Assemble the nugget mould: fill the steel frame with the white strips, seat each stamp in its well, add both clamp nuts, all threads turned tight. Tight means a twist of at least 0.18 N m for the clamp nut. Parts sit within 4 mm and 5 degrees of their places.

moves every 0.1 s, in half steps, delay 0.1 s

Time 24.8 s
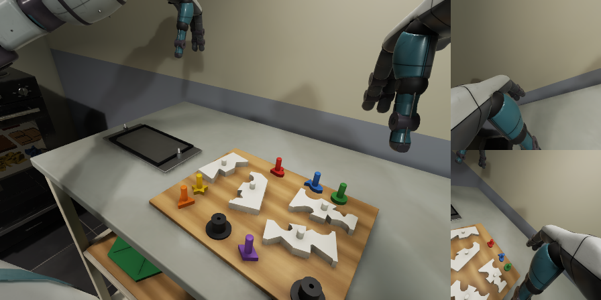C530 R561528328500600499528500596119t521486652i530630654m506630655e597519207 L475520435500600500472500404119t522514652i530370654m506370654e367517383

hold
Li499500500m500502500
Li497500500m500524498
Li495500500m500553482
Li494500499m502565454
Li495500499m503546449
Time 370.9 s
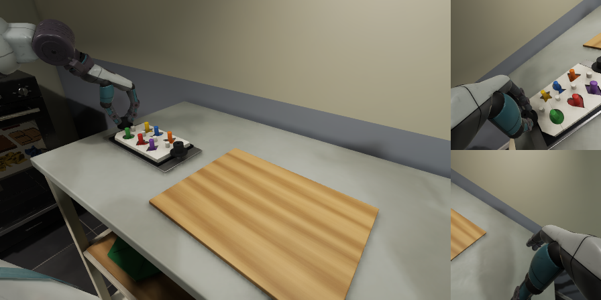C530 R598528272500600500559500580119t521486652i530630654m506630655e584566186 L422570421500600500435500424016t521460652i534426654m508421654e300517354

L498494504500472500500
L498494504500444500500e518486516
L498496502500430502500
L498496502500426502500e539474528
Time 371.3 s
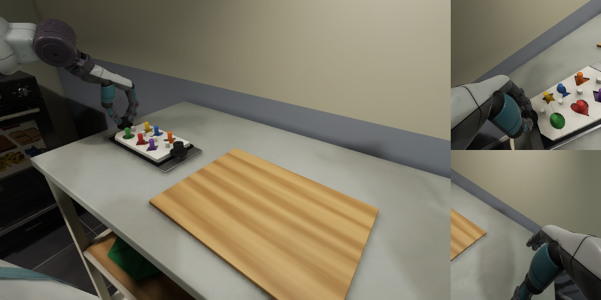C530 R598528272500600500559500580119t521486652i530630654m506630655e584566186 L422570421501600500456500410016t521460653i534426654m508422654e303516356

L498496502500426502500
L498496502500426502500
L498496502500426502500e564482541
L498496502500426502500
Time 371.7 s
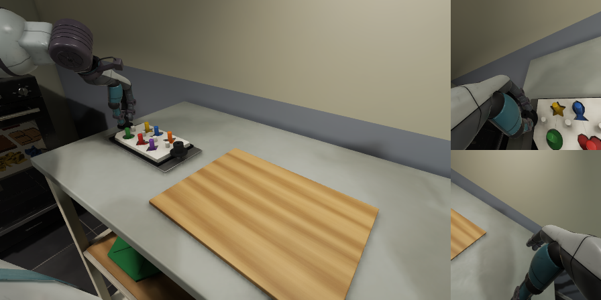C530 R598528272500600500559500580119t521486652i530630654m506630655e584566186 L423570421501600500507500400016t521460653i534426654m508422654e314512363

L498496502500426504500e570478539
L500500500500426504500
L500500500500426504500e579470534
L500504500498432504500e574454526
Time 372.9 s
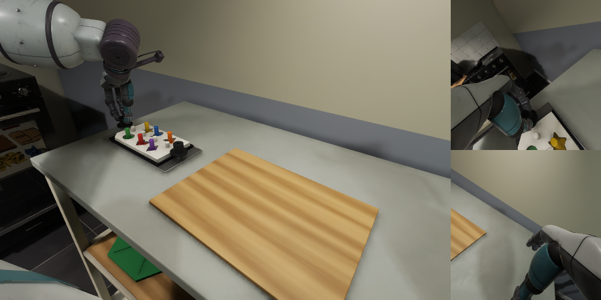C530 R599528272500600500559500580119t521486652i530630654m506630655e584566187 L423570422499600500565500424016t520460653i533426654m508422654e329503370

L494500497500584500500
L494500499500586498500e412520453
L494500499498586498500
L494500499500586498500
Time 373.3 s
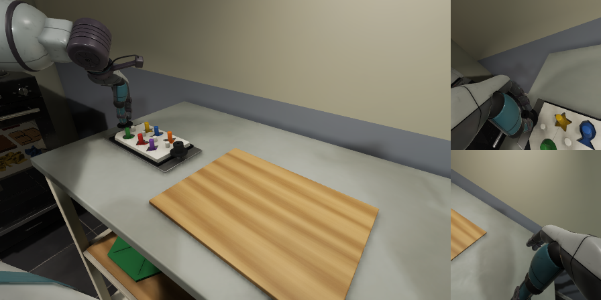C530 R598528272500600500559500581119t521486652i530630654m506630655e584566186 L422569421499600500512500401016t521460653i534426654m508422654e313506362

L494502499500586498500e432526455
L496500502500586498500
L496500502498584498500
L496500502498580498500e466522476
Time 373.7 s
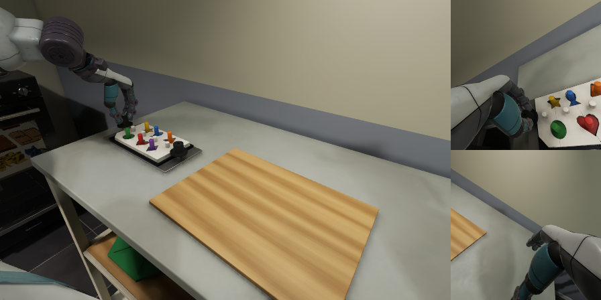C530 R598528272500600500559500581119t521486652i530630654m506630655e584566187 L422569421499600500454500411016t521460653i534425654m508422654e302511354

L496500502498576498500
L496500502500574498500
L496500504498574498500e505518507
L498500504498562498500
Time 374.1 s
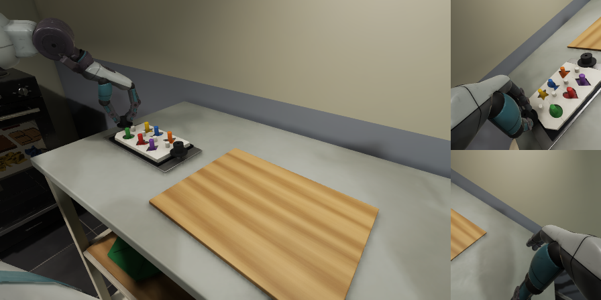C530 R598528272500600500559500580119t521486652i530630654m506630655e584566186 L422569421499600501415499448015t521460653i534425654m508422654e301515354

L498500502498534498500
hold
hold
hold
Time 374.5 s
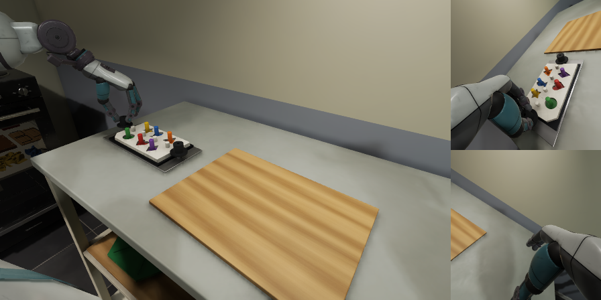C530 R598528272500600500559500580119t521486652i530630654m506630655e584566186 L422569421500600500406500467015t521459653i534425654m508421654e301516355

L500502502
L500504502
L500506500
L500506500
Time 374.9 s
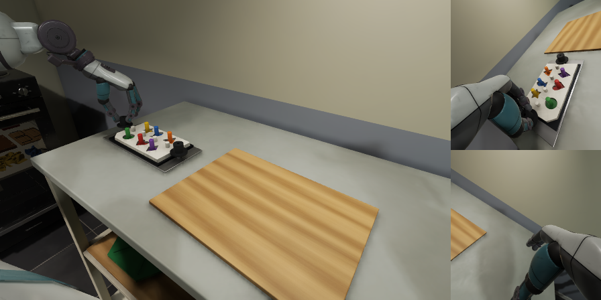C530 R598528272500600500559500581119t521486652i530630654m506630655e584566186 L422569421500600500406500467015t521460653i534425654m508421654e302516355

L500506500
L500504502
hold
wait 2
L500504502500526500500
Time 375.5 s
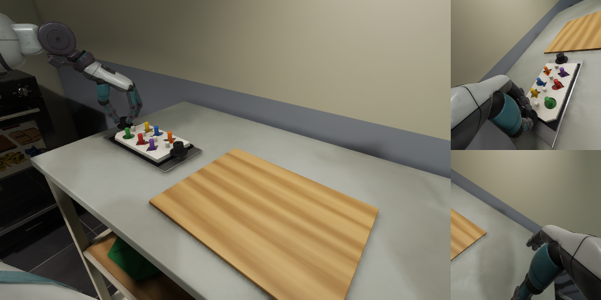C530 R598528272500600500559500581119t521486652i530630654m506630655e584566186 L422570421500600500406500467016t521460653i534425654m508422654e301517355

L500504504500550500500
L500504504500564500500e531514527
L500504504500562502500
L500504502500540502500
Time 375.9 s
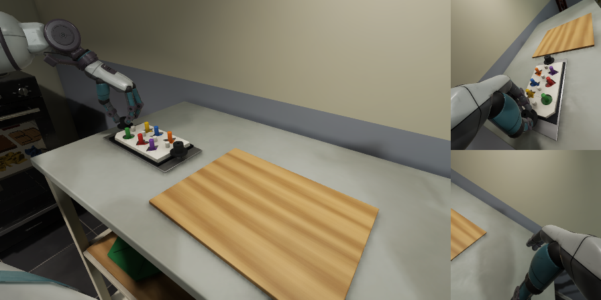C530 R598528272500600500559500580119t521486652i530630654m506630655e584566186 L422570421500600501400500500016t522460653i534425654m508422654e307519359

L500504502498516500500
L500504502
hold
Lt500485495i498508497m500507497
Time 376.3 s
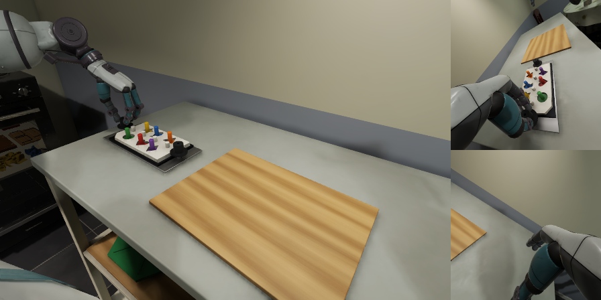C530 R598528272500600500559500580119t521486652i530630654m506630655e584566186 L422570421500600500401500511015t522460653i534425654m508422654e308520360

Lt500495499i499503499m500502499
Lt500501500i500499500m500499500
hold
Li500499500m500499500
Lt500501500
Lt500503500i500497500m500497500
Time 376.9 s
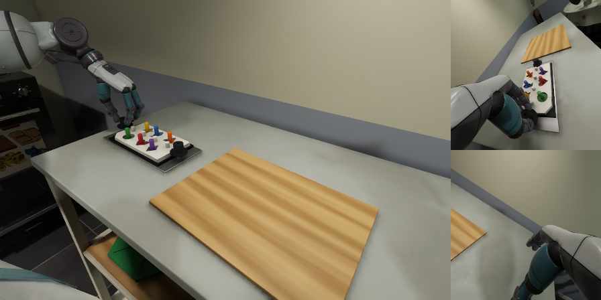C530 R598528272500600500559500580119t521486652i530630654m506630655e584566186 L422570422500600500401500512020t522462653i534423654m508420654e308520360

Lt500508500i500492500m500493500
Lt500510500i500487500m500489500
Lt500511500i500488500m501489500
Lt500509500i500491500m501491500
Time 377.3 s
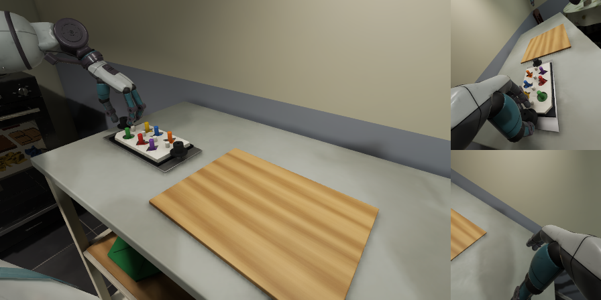C530 R598528272500600500559500580119t521486652i530630654m506630655e584566186 L422571422500600500401500512042t522472653i534410654m509409654e308520360

Lm500496500
Li500496500
Li500496500
hold
Li500495501
L502500500500498500500
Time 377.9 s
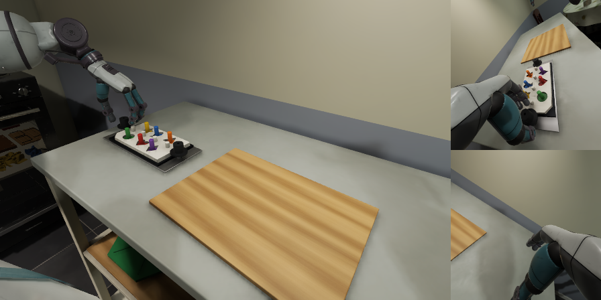C530 R598528272500600500559500581119t521486652i530630654m506630655e584566186 L422570422500600500401500512051t522478653i533408654m509405654e308520360

L502502500500486500500i500495501
L502502500500472500500
L500502498500464500500
Re500500498 L500498498502462500500i500501500e478484482
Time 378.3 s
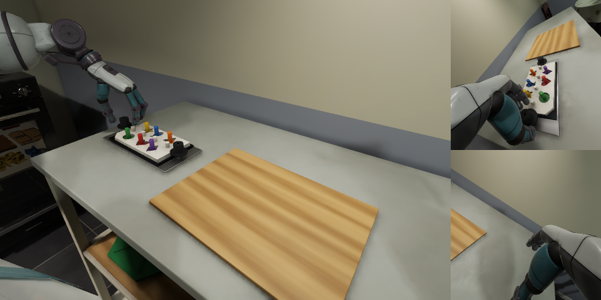C530 R598528272500600500559500580119t521486652i530630654m506630655e584566186 L422571422500600499400500495053t522478653i533403655m509405654e306520358

L498498500502464500500i500502499
L498498500502464500500
L500500500500464500500i500501500
L502500500500464498500e487486487
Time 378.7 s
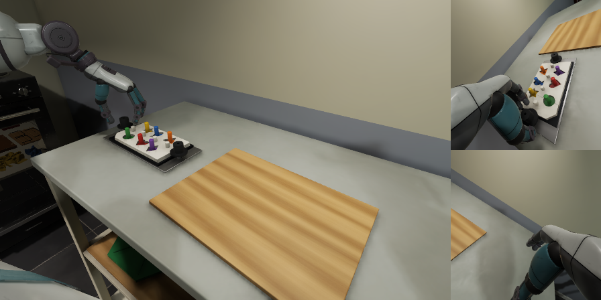C530 R598528272500600500559500581119t521486652i530630654m506630655e584566186 L422571422500600500405500469052t522478653i533405654m509405654e302517355

L500500500502464500500
L500498500502464500500i500501500
L500500500502462500500
L502498502500462500500e498486496
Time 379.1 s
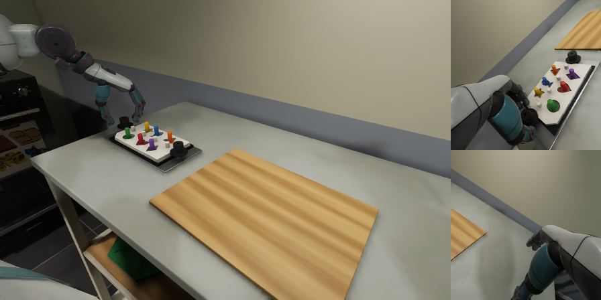C530 R598528272500600500559500580119t521486652i530630654m506630655e584566186 L422570422500600500416500445052t522478653i533406655m509405654e300514353

L504500504500464500500
L507500507502464500500
L509498509502464500500
L509498511502466500500e519482512
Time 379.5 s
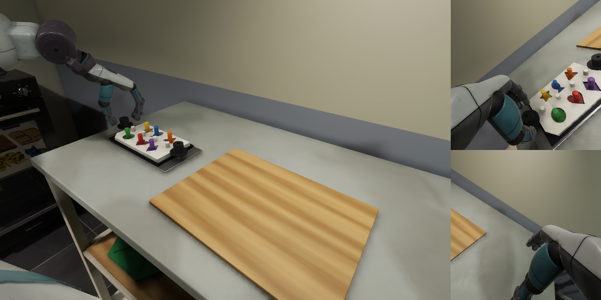C530 R598528272500600500559500581119t521486652i530630654m506630655e584566186 L423570423500600500433500425052t522478653i533406655m509405654e302512354

L504500524500478500500
L500500538
L502504544
L512502541t499496500
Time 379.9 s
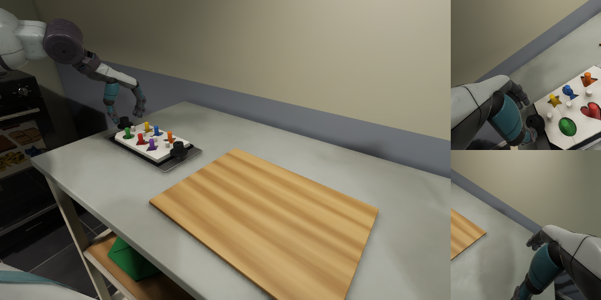C530 R598528272500600500559500581119t521486652i530630654m506630655e584566186 L423570429500600499441499419058t521484653i533406655m509405654e305510357

L527500531t500493500
L538500518t502492500
L540498498t505492500e526488517
L536500482t507494500
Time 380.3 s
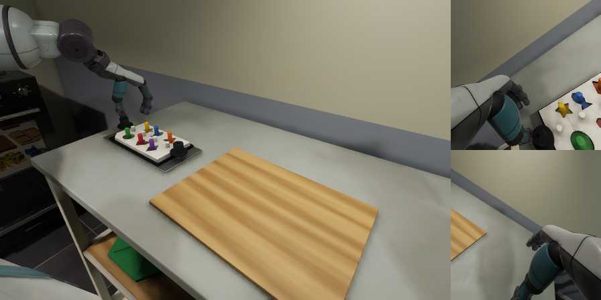C530 R598528272500600500559500580119t521486652i530630654m506630655e584566186 L430570434500600499441500420046t517473652i533406655m509405654e311510361

L522500466t508500501
L506502460t506504501
L488502461t504507501
L473502467t501509501
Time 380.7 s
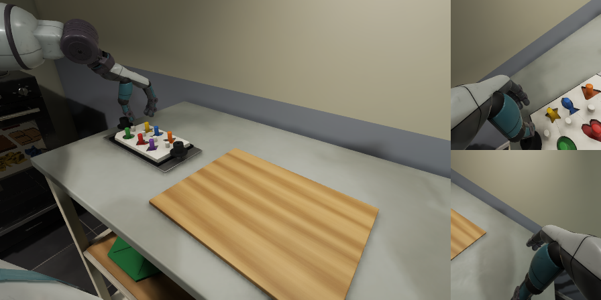C530 R598528272500600500559500580119t521486652i530630654m506630655e584566186 L432570427500600500441500419044t526470653i533406655m509405654e310509360

L463500484t498510501
L460500500t495509500e474500479
L466500517t493507500
L477500530t492503499
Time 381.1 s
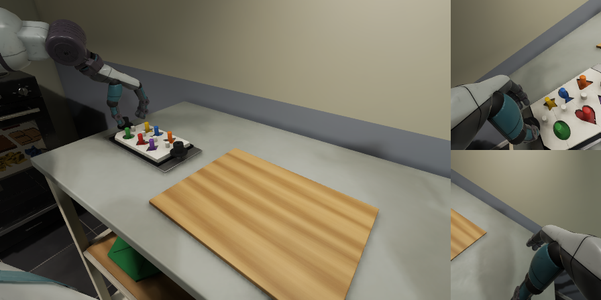C530 R598528272500600500559500581119t521486652i530630654m506630655e584566186 L425570426500600500441500419057t526484654i533406655m509405654e305510356

L494502538t493498499
L510502537t496496500
L527502527t498495500
L535500516t501494500
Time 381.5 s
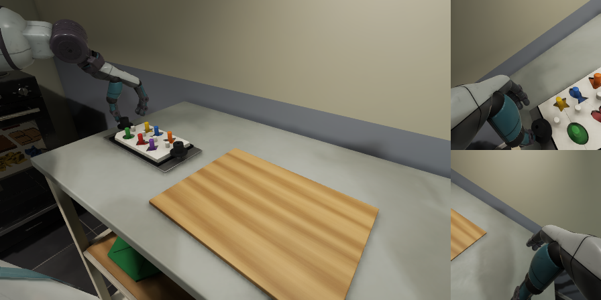C530 R598528272500600500559500581119t521486652i530630654m506630655e584566186 L425571433500600499441500419058t515484653i533406655m509405654e308510359

L536498498t505493500
L532500483t505496500
L521500468t508498501e504488500
L508500459t510502501
